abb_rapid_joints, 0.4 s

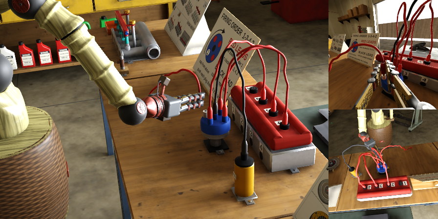R joints 25 -17 96 70 113 60 30, 641 -34 190, 83 50 -25, 51 -86 0, 15. Torso joints 262. Camera 213 -1482 951, 19 86 -47, 97 -25 -6
MoveAbsJ [24.5,-17.1,95.8,69.6,113.1,60.2,30.1], vmax, fine, tool0;
g_MoveTo 15.3;
Set_torso [261.7];

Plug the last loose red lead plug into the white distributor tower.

MoveAbsJ [21.2,-13.7,95.3,66.0,116.3,58.4,29.9], vmax, fine, tool0;
g_MoveTo 0.0;
